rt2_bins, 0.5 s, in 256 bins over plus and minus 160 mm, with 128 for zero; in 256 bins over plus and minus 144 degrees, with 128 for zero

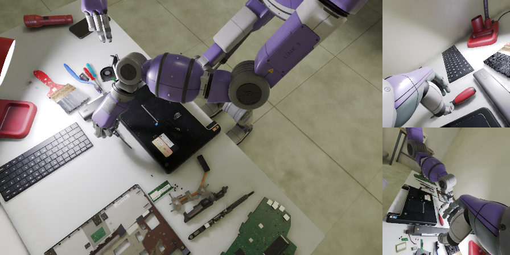R 414 -256 186, 12 23 -97, 45 85 26, 36, tips 15 21 124, 24 73 126, 6 72 125, -10 40 66. L 551 -64 45, 0 0 -100, -99 -12 0, 26, tips 15 -26 124, 23 -67 125, 7 -68 125, -10 -41 66. Base. Camera 655 340 788, -35 -30 -89, -76 65 8

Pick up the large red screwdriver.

0 128 128 128 128 128 128 159 128 128 128 128 128 128 128 128 128 128 128 128 128 127 123 128 128 128 183 128 128 128 128 128 128 128 128 128 128 128 128 128 128 128
